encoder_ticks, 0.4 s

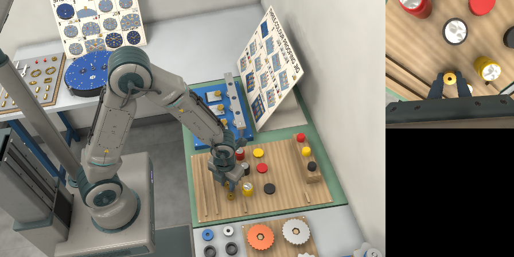R joints -22 25 -17 130 16 27 -55, 433 42 15, 0 0 -100, 73 -69 0, 24. Torso joints 462. Base. Camera 400 -576 1037, -4 66 -75, 99 -10 -14
1802,2333,1853,3530,2227,2350,1427,24,462,0,0,2048

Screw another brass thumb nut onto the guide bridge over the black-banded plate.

1753,2270,1865,3489,2152,2445,1405,0,462,0,0,2048
